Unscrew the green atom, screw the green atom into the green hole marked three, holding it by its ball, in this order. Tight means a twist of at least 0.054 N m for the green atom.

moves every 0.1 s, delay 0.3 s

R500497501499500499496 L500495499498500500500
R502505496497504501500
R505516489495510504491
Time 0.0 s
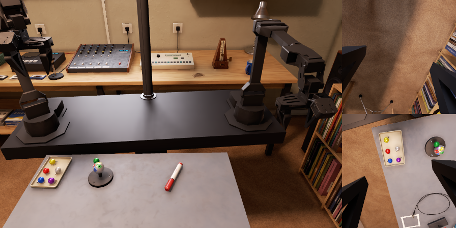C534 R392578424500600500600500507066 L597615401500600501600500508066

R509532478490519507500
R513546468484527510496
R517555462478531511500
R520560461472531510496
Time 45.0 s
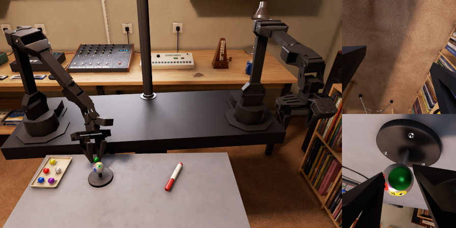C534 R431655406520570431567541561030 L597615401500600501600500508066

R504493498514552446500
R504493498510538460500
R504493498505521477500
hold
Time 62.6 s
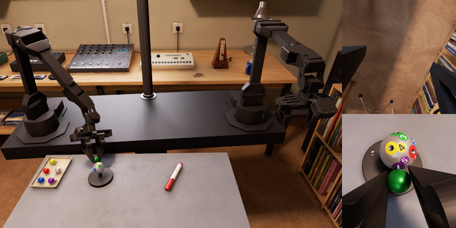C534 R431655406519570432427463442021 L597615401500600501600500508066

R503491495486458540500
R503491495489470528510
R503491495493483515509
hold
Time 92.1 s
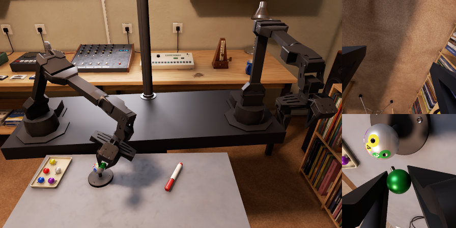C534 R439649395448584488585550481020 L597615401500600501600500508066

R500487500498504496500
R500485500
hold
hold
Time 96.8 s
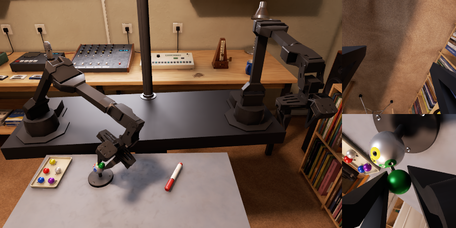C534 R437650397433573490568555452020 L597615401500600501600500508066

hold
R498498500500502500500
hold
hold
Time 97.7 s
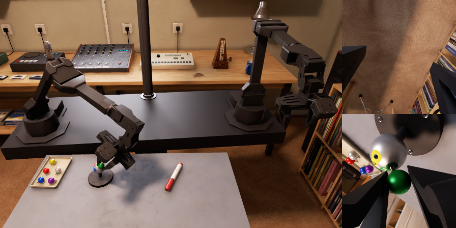C534 R436651397432573492566557451020 L597615401500600501600500508066

R498498500493507501500
R498497500489511501500
R497497500487513501500
R497497500486514500500
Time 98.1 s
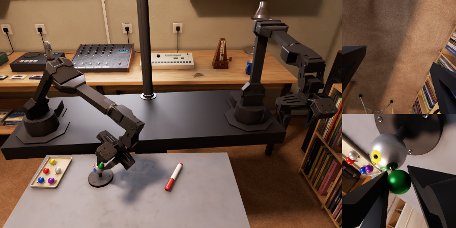C534 R436651397432573492566557451020 L597615401500600501600500508066

R497497500486515500500
R497497501486516500500
R497497500485516500500
R497496500485516500500
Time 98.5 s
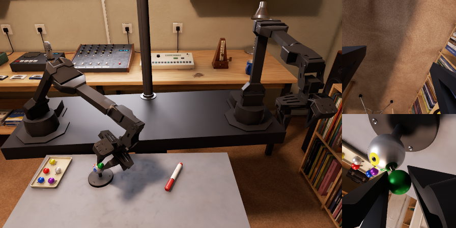C534 R436651397431572491559549436020 L597615401500600501600500508066

R497494499486515499500
R500484497487512496500
R503474495489508493500
R504472495
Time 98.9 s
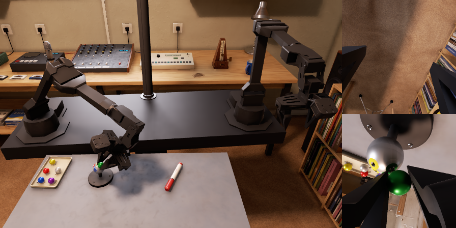C534 R435651397430571492549539422019 L597615401500600501600500508066

hold
R504472495494502493490
hold
hold
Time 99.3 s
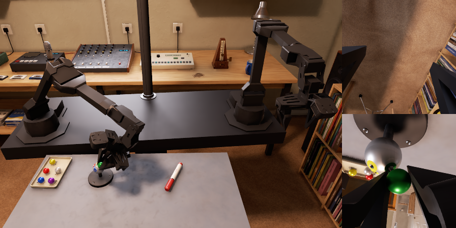C534 R435651397430571492541531414019 L597615401500600501600500508066

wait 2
R504480497486512495500
R504487499477521496500
R505489500475524496500
R507491501480519497511
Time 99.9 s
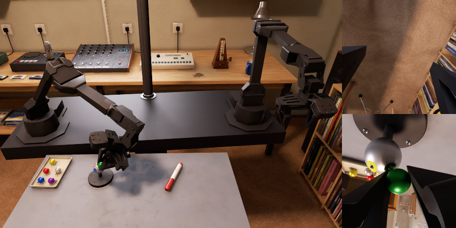C534 R435651397430571492540530414019 L597615401500600501600500508066

R507492501488511497500
hold
R504495500497502498500
R504495500501498499500
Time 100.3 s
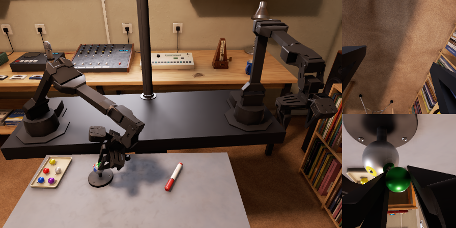C534 R435650397429570492521511403030 L597615401500600501600500508066

R504495500515484501500
R504495500531467502500
R504495500543455504500
R504494499549449504500
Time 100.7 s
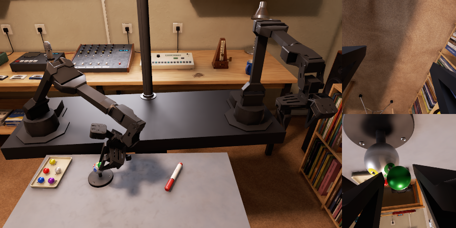C534 R436649398430571492517506402031 L597615401500600501600500508066

R504494499550448504500
R503495499551448505500
R503495499551447505500
R503495499551447505500
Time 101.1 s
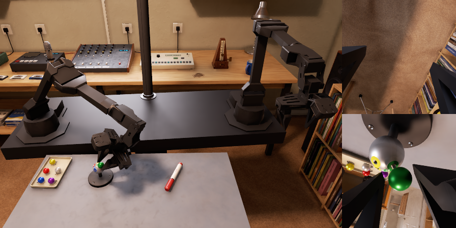C534 R436650398430571492553545428031 L597615401500600501600500508066

R503494499550448504500
R503494499550448504500
R503495499550448504500
R503495499551447504500
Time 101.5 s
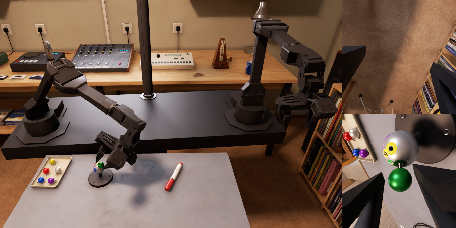C534 R436650398430571492571571503031 L597615401500600501600500508066

R503495499551447505500
R503495499551447505500
R503495499551447504500
R503495499551447504500
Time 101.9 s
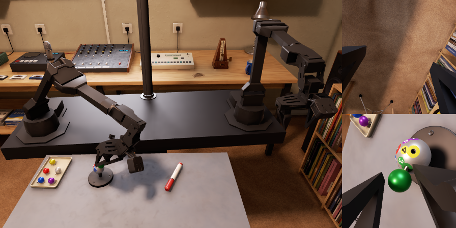C534 R436650398430571492542550575031 L597615401500600501600500508066

R503495499551447504500
R503495500551447504500
R503495500551447504500
R503495499551447504500
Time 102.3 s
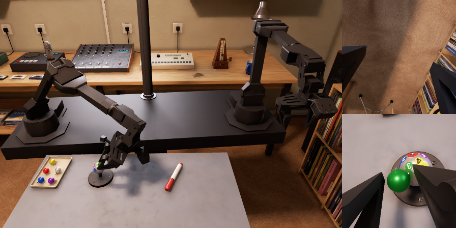C534 R436650398430571492486496599031 L597615401500600501600500508066

R503495499551447504500
R503495499550447504500
R502495499550447504500
R502495499548450504500
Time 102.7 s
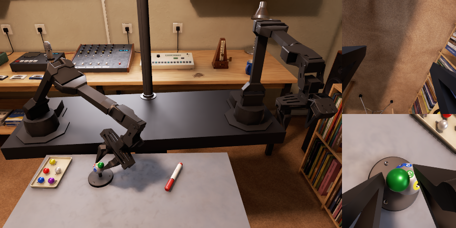C534 R436650398430571493443450565031 L597615401500600501600500508066

R502494500534464503500
R502494500519480501500
hold
hold
